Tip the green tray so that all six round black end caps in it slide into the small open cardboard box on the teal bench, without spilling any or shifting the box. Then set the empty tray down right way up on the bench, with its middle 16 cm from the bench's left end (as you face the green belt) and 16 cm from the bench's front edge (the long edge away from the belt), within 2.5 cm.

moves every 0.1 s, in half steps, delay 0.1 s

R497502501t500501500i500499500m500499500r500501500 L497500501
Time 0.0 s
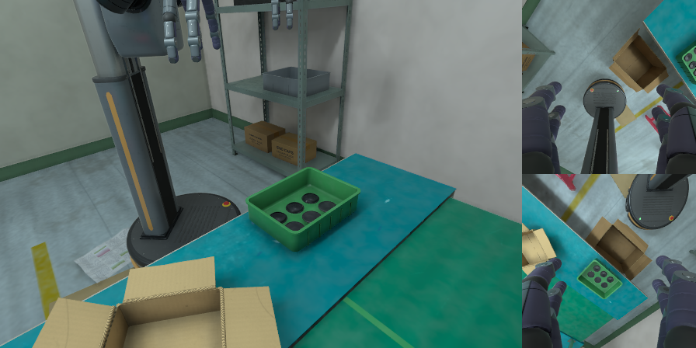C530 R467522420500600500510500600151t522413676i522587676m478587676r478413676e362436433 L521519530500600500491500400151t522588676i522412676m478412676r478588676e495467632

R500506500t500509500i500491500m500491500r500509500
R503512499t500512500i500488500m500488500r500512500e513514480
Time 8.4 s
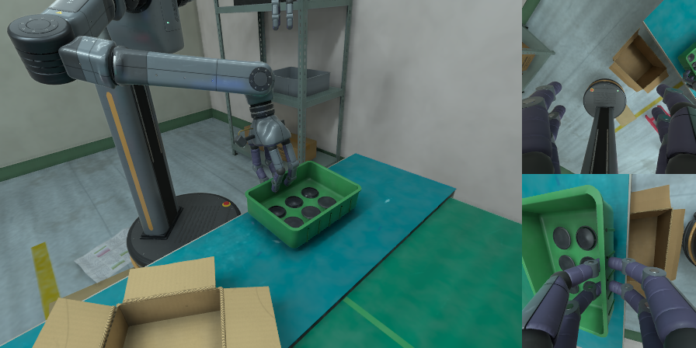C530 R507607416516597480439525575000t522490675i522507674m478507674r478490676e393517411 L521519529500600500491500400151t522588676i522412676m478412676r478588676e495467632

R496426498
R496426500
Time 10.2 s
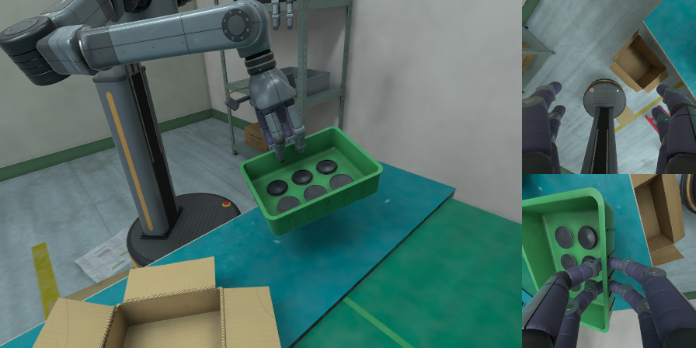C530 R512575398527596493476514596000t522490676i522507674m478506674r478490676e388519412 L521519529500600500491500400151t522588676i522412676m478412676r478588676e495468632

R486472423510528480500
R483472421508528480500
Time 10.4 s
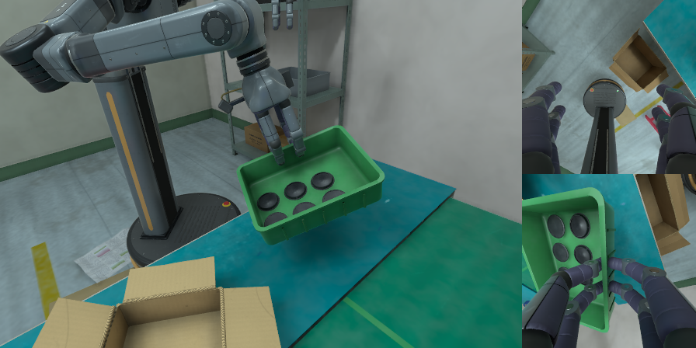C530 R512572390533594495487510599000t522490676i522507674m478506674r478490676e385523414 L521519529500600500491500400151t522588676i522412676m478412676r478588676e495468632

R479470419508528480500
R475468417511528479500
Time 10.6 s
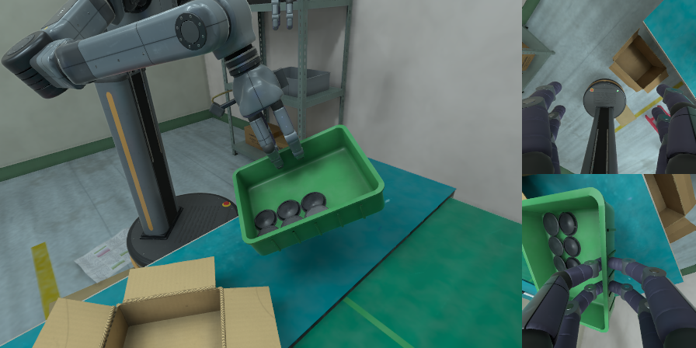C530 R511570383538593495495507600000t522490676i522507674m478506674r478490676e383526416 L521519529500600500491500400151t522588676i522412676m478412676r478588676e495468632

R474466416511528479500
R469466416509528478500t500526485i500471484r500538475
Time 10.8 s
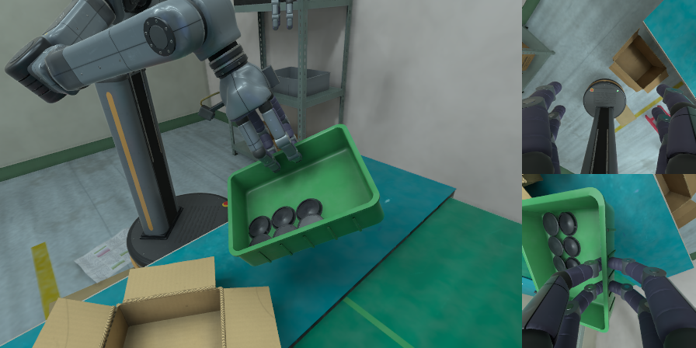C530 R509566374544590495507502600000t522490676i522507674m478506674r478490676e382529418 L521519529500600500491500400151t522588676i522412676m478412676r478588676e495468632

R466464417509526478500
R463466420510522476500
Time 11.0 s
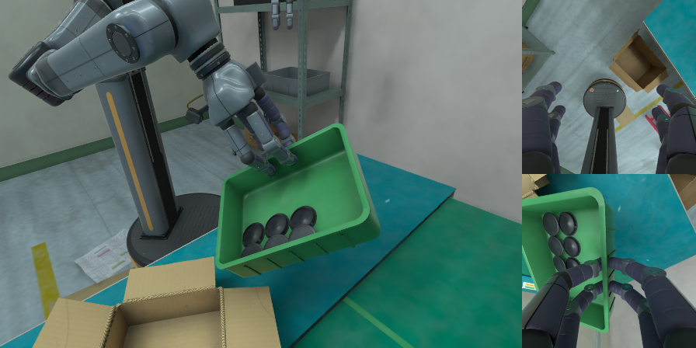C530 R505562362553585494520494598000t522490676i522507674m478506674r478490676e381532419 L521519529500600500491500400151t522588676i522412676m478412676r478588676e495468632

R461468423511520474500
R456476428512522472500
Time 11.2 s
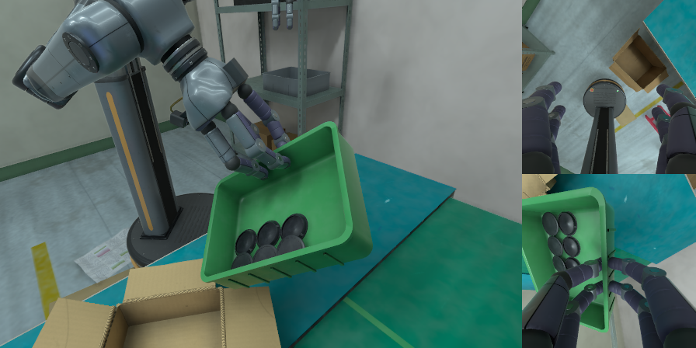C530 R503559355558582494526489596000t522490676i522507674m478506674r478490676e381533421 L521519529500600500491500400151t522588676i522412676m478412676r478588676e495468632

R456478432510520472500t500526484m500473486r500539474
R455482438509518471500
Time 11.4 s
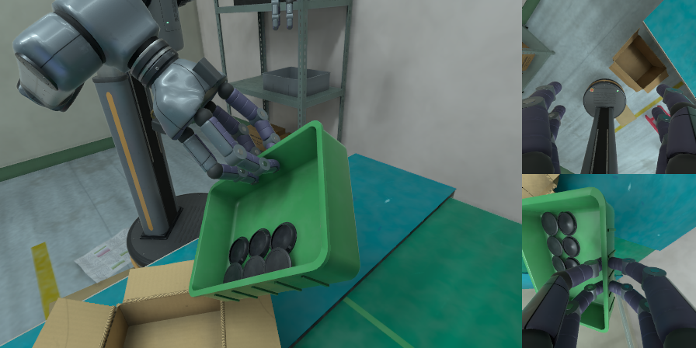C530 R498554344567574493533479592000t522490676i522507674m478506674r478490676e381536422 L521519529500600500491500400151t522588676i522412676m478412676r478588676e495468632

R454486445507518470500
R455490452507516470500
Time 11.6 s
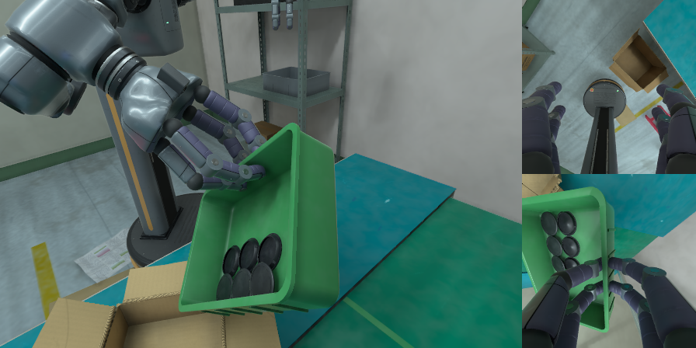C530 R493552337574566491536471588000t522491675i522507674m478506674r478490676e382539424 L521519529500600500491500400151t522588676i522412676m478412676r478588676e495468632

R460490461506514467500
R465492468504514466500
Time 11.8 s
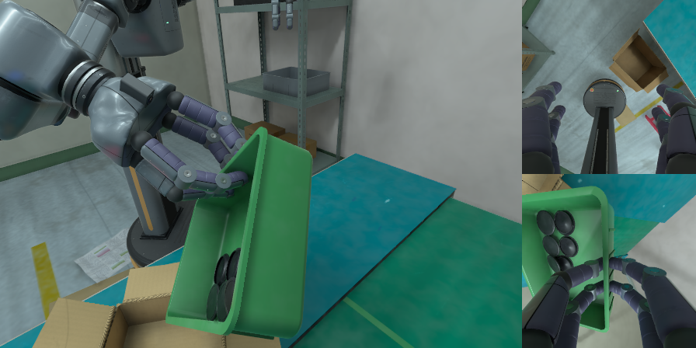C530 R488551331581558489538463585000t522491675i522507674m478506674r478490676e382542427 L521519529500600500491500400151t522588676i522412676m478412676r478588676e495468632

R469494477502512465500e524542533
R472494485501508464500e528542533
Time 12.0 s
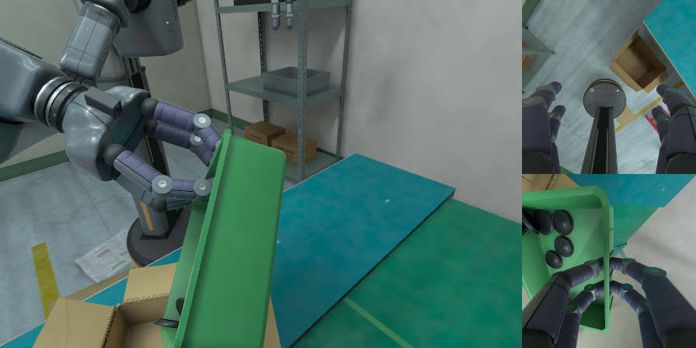C530 R485550327587547486537456582000t522491675i522508674m478506674r478490676e383546430 L521519529500600500491500400151t522588676i522412676m478412676r478588676e495468632

R471498491501506464500e528538533
R469502495499504463500e531534532
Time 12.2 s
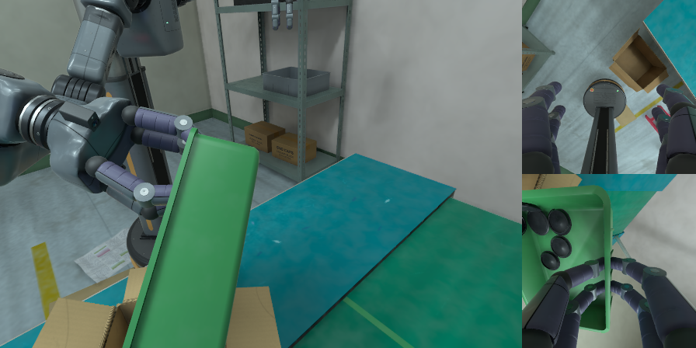C530 R482549325592535483533451580000t522491675i522508674m478507674r478490676e386551434 L521519529500600500491500400151t522588676i522412676m478412676r478588676e495468632

R467504499499502463500e533528528
R468506501498500465500e534522522
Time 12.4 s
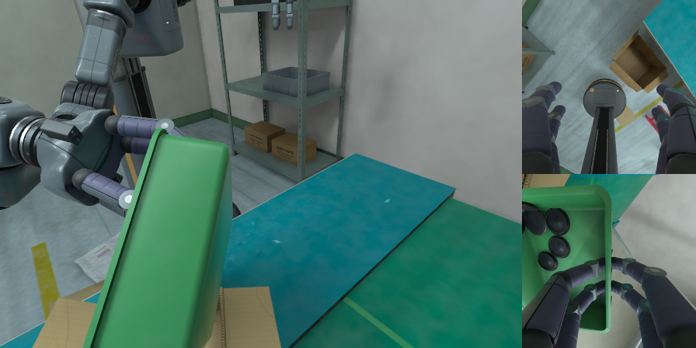C530 R479548324596522482527446580000t522492675i522508674m478507674r478490676e389554437 L521519529500600500491500400151t522588676i522412676m478412676r478588676e495468632

R468504501495498466500e536516514
R468504501494496468500e533510506
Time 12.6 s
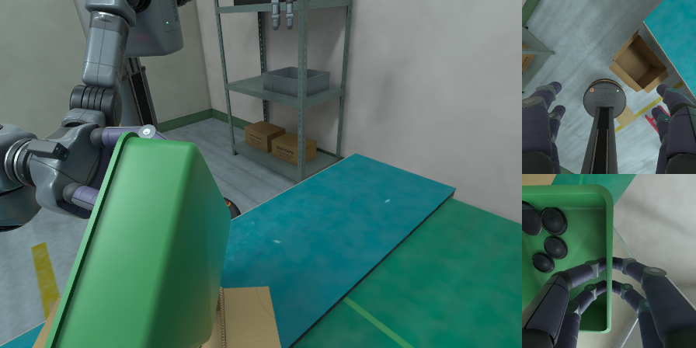C530 R475549324598509482520443580000t522492674i522508675m478507674r478490676e392557440 L521519529500600500491500400151t522588676i522412676m478412676r478588676e495467632

R467506503495496470500e529504501
R466504505494496472500e523500499
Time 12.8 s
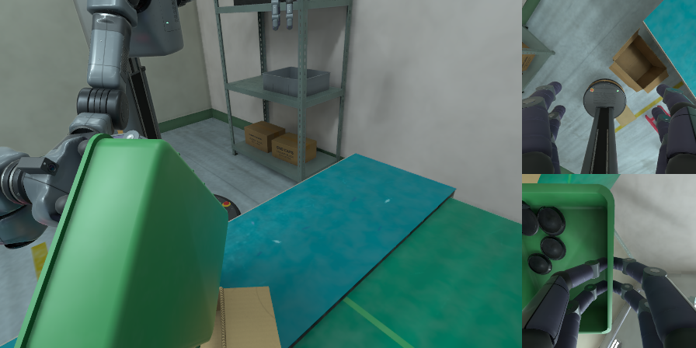C530 R472549324599496483511442581000t522492674i522509675m478507675r478491675e395558441 L521519529500600500491500400151t522588676i522412676m478412676r478588676e495468632

R461504505494496472500e521496495
R459504506494496472500t500524486i500468482m500471484e519492490
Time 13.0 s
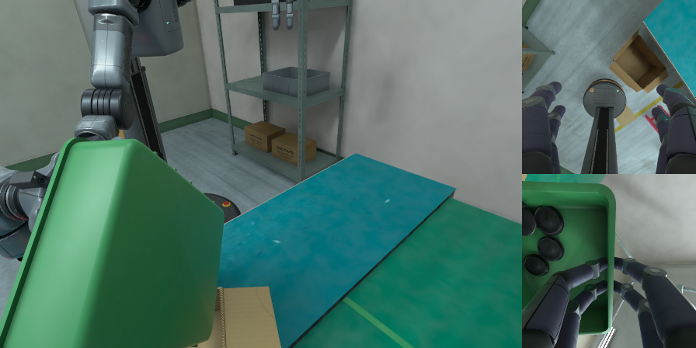C530 R469549324598488484506443582000t522492674i522509675m478507675r478491675e398558441 L521519529500600500491500400151t522588676i522412676m478412676r478588676e495468632

R459504506494496472500e516488486
R461506505494496472500e515484481
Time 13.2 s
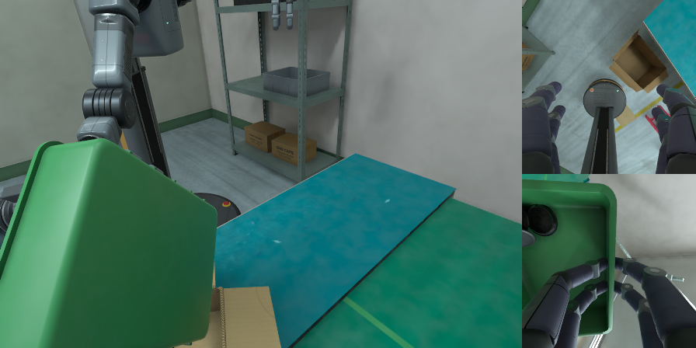C530 R464549325596474487497444583000t522492674i522509675m478508675r478491675e399558440 L521519529500600500491500400151t522588676i522412676m478412676r478588676e495468632

R461508505494496472500e515482476
R461506505493496474500e512476472
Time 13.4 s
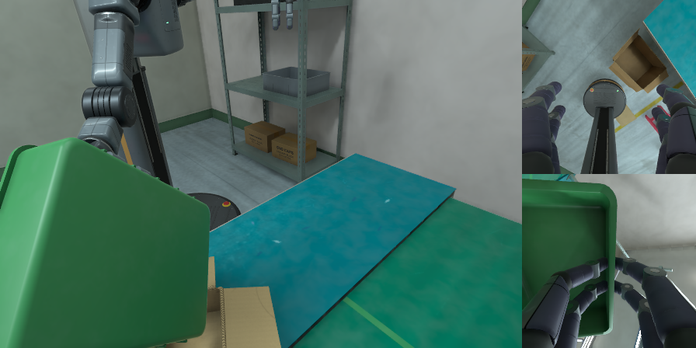C530 R459550326593464489490446584000t522492674i522509675m478508675r478491675e401556438 L521519529500600500491500400151t522588676i522412676m478412676r478588676e495468632

R469506504496496478500e509474473
R476504503496498482500e508476477
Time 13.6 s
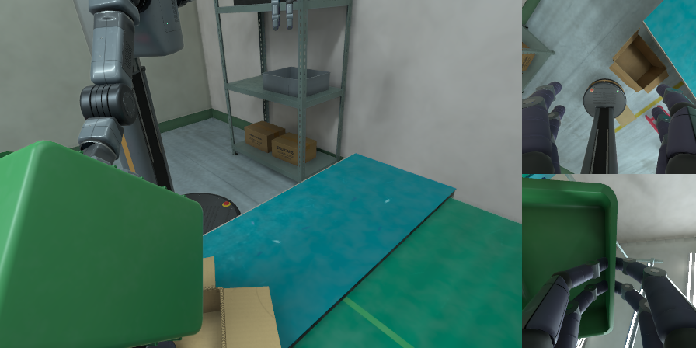C530 R455550326589455491483450585000t522492674i522509675m478508675r478491675e402554435 L521519529500600500491500400151t522588676i522412676m478412676r478588676e495468632

R485502503e505486487
hold
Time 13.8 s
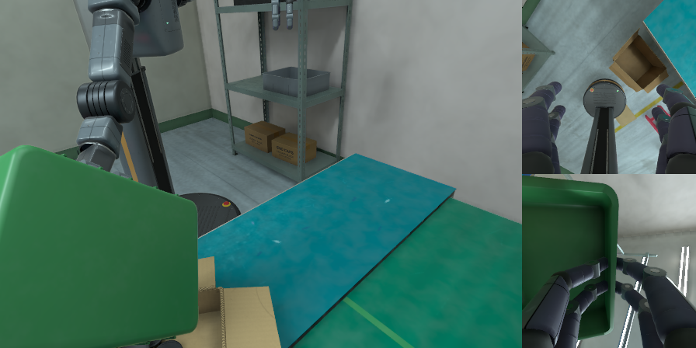C530 R452551326585448492479452585000t522493674i522509675m478508675r478491675e402551433 L521519529500600500491500400151t522588676i522412676m478412676r478588676e495468632

R499498502498498499500t500523487i500467481m500470483
hold
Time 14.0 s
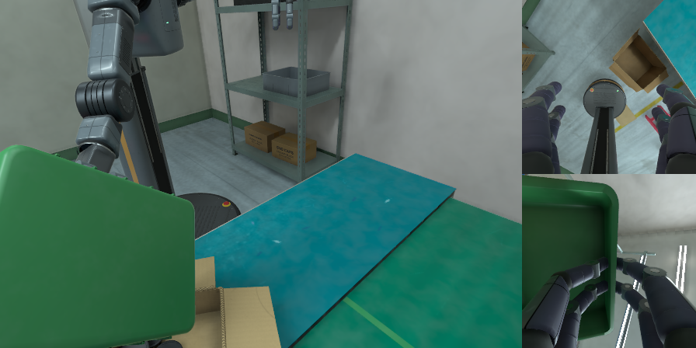C530 R451551326585448492479452585000t522493674i522509675m478508675r478491675e402551432 L521519529500600500491500400151t522588676i522412676m478412676r478588676e495468632

hold
hold
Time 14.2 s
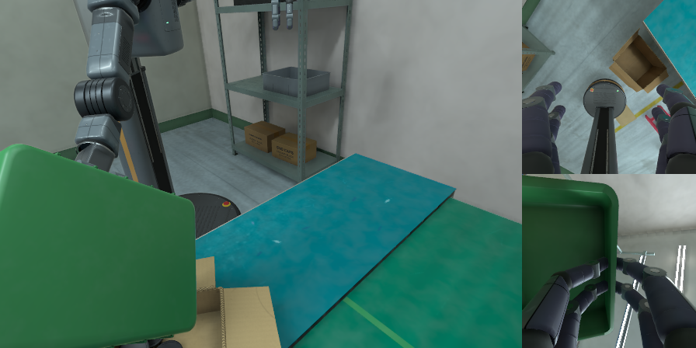C530 R452551327585447493478452585000t522492674i522509675m478508675r478491675e402550431 L521519529500600500491500400151t522588676i522412676m478412676r478588676e495468632

hold
R498498504
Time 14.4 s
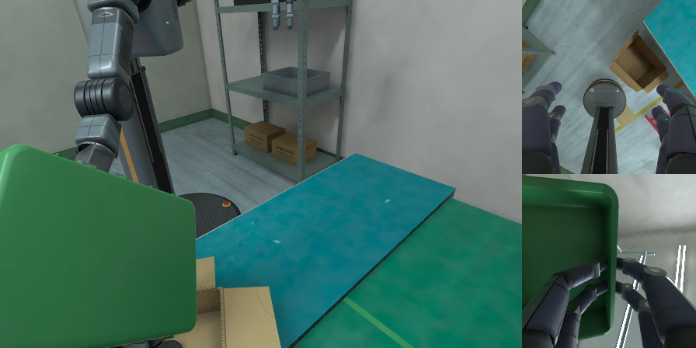C530 R452551326585448493478452585000t522492674i522509675m478508675r478491675e402550431 L521519529500600500491500400151t522588676i522412676m478412676r478588676e495468632

hold
R499498502
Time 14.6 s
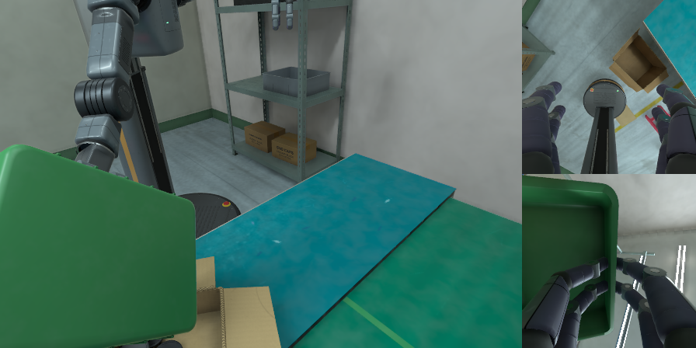C530 R452551327585448493478452585000t522492674i522509675m478508675r478491675e402550432 L521519529500600500491500400151t522588676i522412676m478412676r478588676e495468632

hold
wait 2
R505500512495498506500
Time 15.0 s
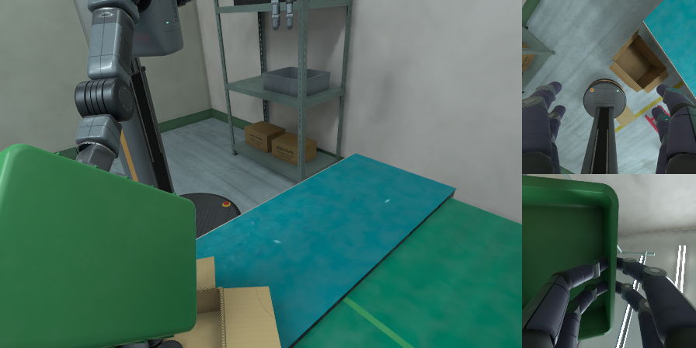C530 R452551327585448493478452585000t522492674i522509675m478508675r478491675e402550432 L521519529500600500491500400151t522588676i522412676m478412676r478588676e495468632

R516504522488496514500
R525506534484492519500
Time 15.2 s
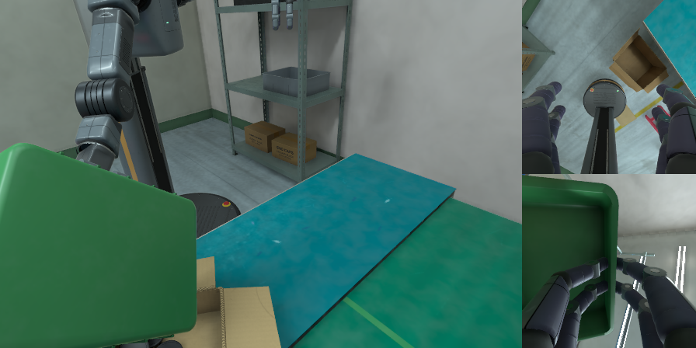C530 R452551327585448493478452585000t522492674i522509675m478508675r478491675e402551432 L521519529500600500491500400151t522588676i522412676m478412676r478588676e495468632

R534506543481490524500
R544504550479490527500
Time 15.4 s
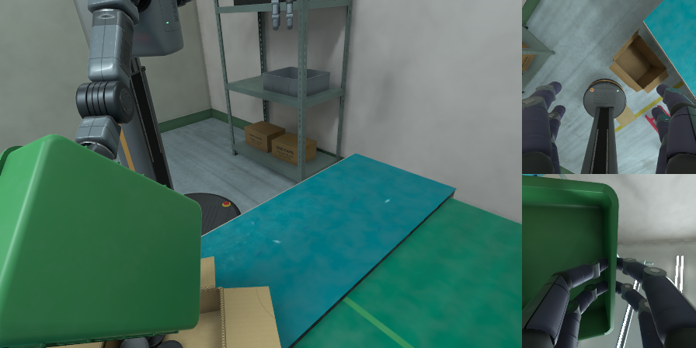C530 R456552331590456499479456587000t522493674i522509675m478508675r478491675e401553434 L521519529500600500491500400151t522588676i522412676m478412676r478588676e495468632

R550504555479488527500
R554504562479488527500
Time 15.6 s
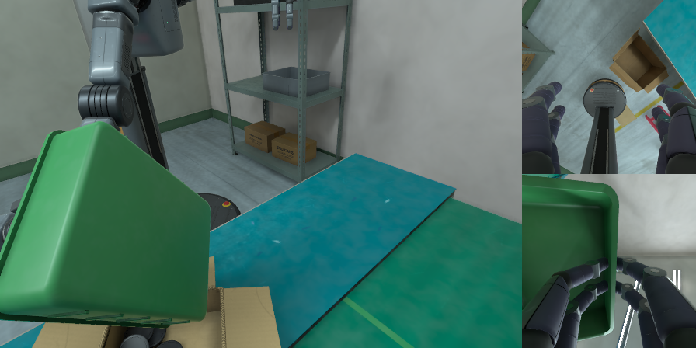C530 R461553336594466505481460590000t522493674i522509675m478508675r478491675e399556438 L521519529500600500491500400151t522588676i522412676m478412676r478588676e495468632

R558506566477488526500t500522488e491524534
R561512570476488528500e494522533
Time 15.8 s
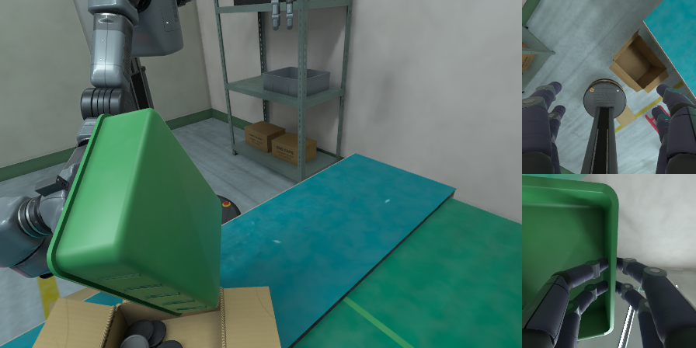C530 R467554343597477512481465592000t522493674i522509675m478508675r478491675e397559441 L521519529500600500491500400151t522588676i522412676m478412676r478588676e495468632

R564516572478488529500
R566522573479490527500
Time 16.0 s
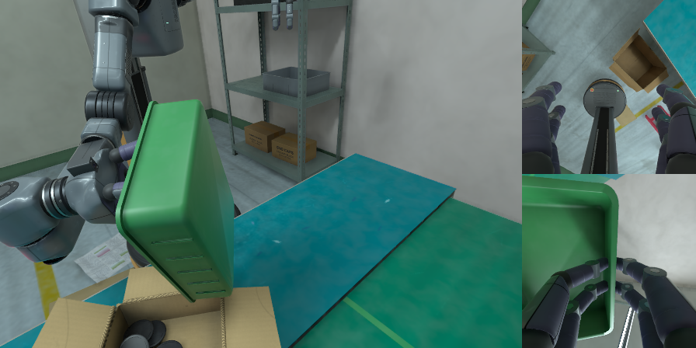C530 R474555351598489517480471594000t522493674i522509675m478508675r478491675e396561445 L521519529500600500491500400151t522588676i522412676m478412676r478588676e495468632

R565526574480490526500
R565526574480488526500i500466480
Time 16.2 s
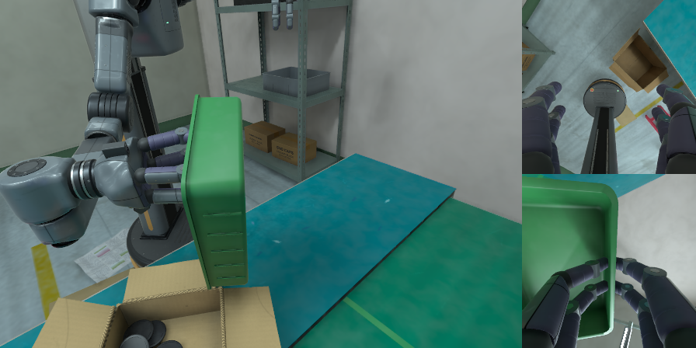C530 R482558360598502521480476595000t522493674i522509675m478508675r478491675e394563449 L521519529500600500491500400151t522588676i522412676m478412676r478588676e495468632

R568526574480488526500e496508516
R568530574480490526500e502508514
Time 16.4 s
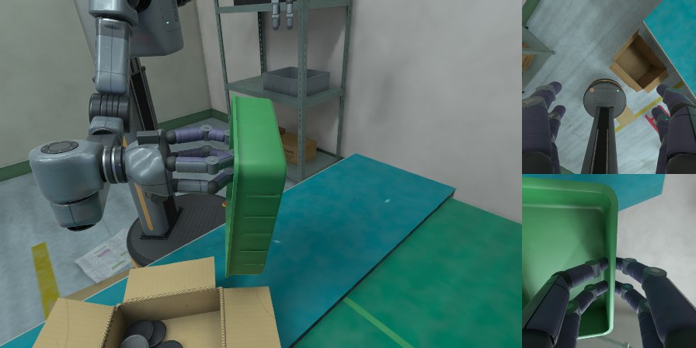C530 R488561366596511524478479595000t522493674i522509675m478508675r478491675e392565452 L521519529500600500491500400151t522588676i522412676m478412676r478588676e495468632

R568532574481490524500
R566530573481490524500
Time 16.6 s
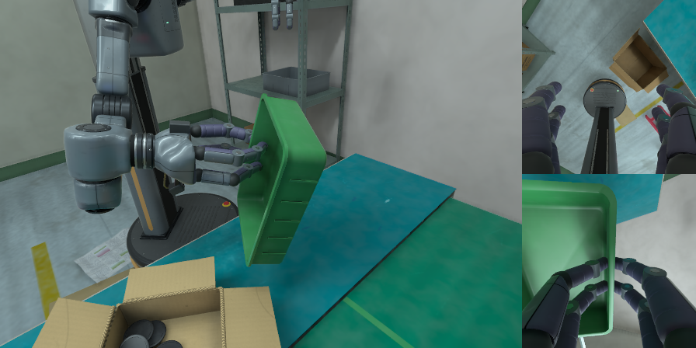C530 R498566376593525527476485596000t522492674i522509675m478508675r478491675e392566454 L521519529500600500491500400151t522588676i522412676m478412676r478588676e495468632

R565530574480490526500
R565528574480488526500e507496490
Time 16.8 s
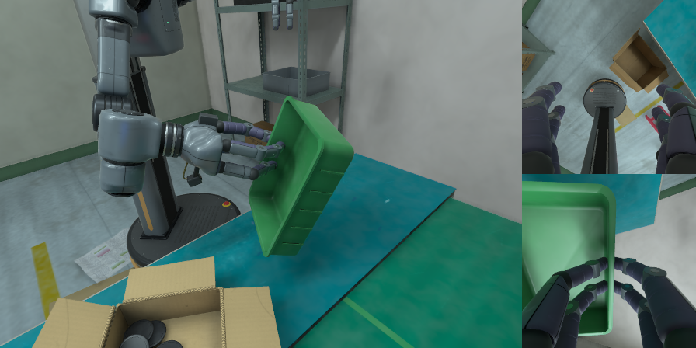C530 R505570385589536529473489596000t522492674i522509675m478508675r478491675e391566455 L521519529500600500491500400151t522588676i522412676m478412676r478588676e495468632

R568526574480488526500
R569526575480490526500
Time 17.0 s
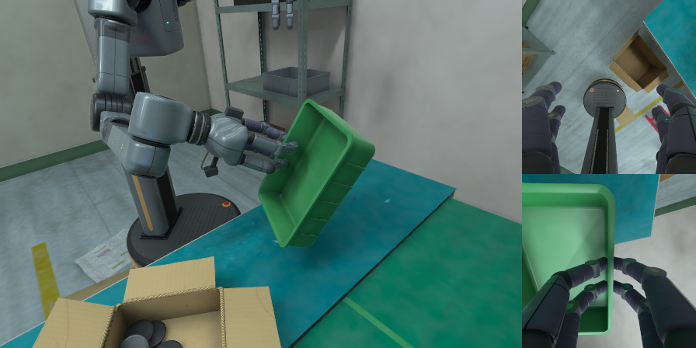C530 R513574393583547530470493595000t522492674i522509675m478508675r478491675e391566454 L521519529500600500491500400151t522588676i522412676m478412676r478588676e495468632

R569528576480490526500
R568526574479490527500e539484468
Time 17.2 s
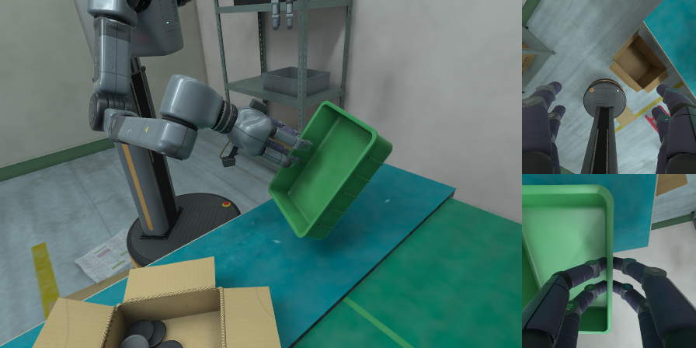C530 R519576399578555529467496594000t522492674i522509675m478508675r478491675e393565451 L521519529500600500491500400151t522588676i522412676m478412676r478588676e495468632

R566524573479488527500e552482466
R564522572479488527500e560478463
